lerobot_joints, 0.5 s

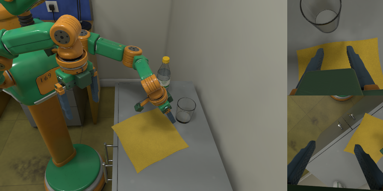R joints 142 -3 -128 44 -29 106 -143, 377 -49 292, 0 0 -100, 0 100 0, 80. L joints 83 28 -75 65 52 -102 97, 492 259 80, 18 41 -89, 91 -41 -1, 47. Torso joints 725. Camera 761 -264 738, -45 57 -69, 76 65 5
{"right_j1.pos": 141.7, "right_j2.pos": -2.5, "right_j3.pos": -127.8, "right_j4.pos": 43.6, "right_j5.pos": -29.4, "right_j6.pos": 106.4, "right_j7.pos": -143.0, "right_grip.pos": 100, "left_j1.pos": 82.7, "left_j2.pos": 27.5, "left_j3.pos": -75.0, "left_j4.pos": 64.9, "left_j5.pos": 52.5, "left_j6.pos": -102.3, "left_j7.pos": 96.7, "left_grip.pos": 59, "t1.pos": 725.1}

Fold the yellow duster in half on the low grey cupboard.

{"right_j1.pos": 141.6, "right_j2.pos": -2.5, "right_j3.pos": -127.8, "right_j4.pos": 43.5, "right_j5.pos": -29.4, "right_j6.pos": 106.5, "right_j7.pos": -143.1, "right_grip.pos": 100, "left_j1.pos": 82.7, "left_j2.pos": 24.8, "left_j3.pos": -75.3, "left_j4.pos": 59.6, "left_j5.pos": 51.2, "left_j6.pos": -101.6, "left_j7.pos": 98.2, "left_grip.pos": 59, "t1.pos": 725.1}
